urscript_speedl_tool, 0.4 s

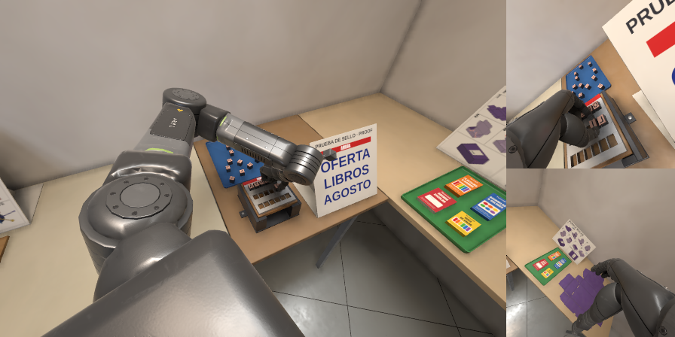R 566 -23 83, 0 100 0, 79 0 61, 96, tips 15 -12 123, 21 106 124, 4 106 125, -13 107 122, -28 104 102. L 77 520 418, 0 100 0, 44 0 -90, 5, tips 15 -33 124, 16 -60 125, 7 -45 63, -10 -42 56, -22 -42 51. Base. Head 52 47. Camera 623, 0 73 69, 100 0 0

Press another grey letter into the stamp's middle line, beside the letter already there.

speedl(in_tool([0.000, 0.000, 0.000, 0.00, 0.00, 0.00]), a=5) # right
rq_move(0) # right
set_thumb([0.000, 0.000, 0.000]) # right
set_index([0.000, 0.000, 0.000]) # right
set_middle([0.000, 0.000, 0.000]) # right
set_ring([0.000, 0.000, 0.000]) # right
set_little([0.000, 0.000, 0.000]) # right
speedl(in_tool([0.000, 0.000, 0.000, 0.00, 0.00, 0.00]), a=5) # left
rq_move(255) # left
set_thumb([0.002, 0.000, -0.002]) # left
set_index([0.000, 0.000, 0.000]) # left
set_middle([0.000, 0.000, 0.000]) # left
set_ring([0.001, -0.003, -0.001]) # left
set_little([0.000, 0.000, 0.000]) # left
set_base([0.000, 0.000, 0.000])
set_head([0.00, 0.00])
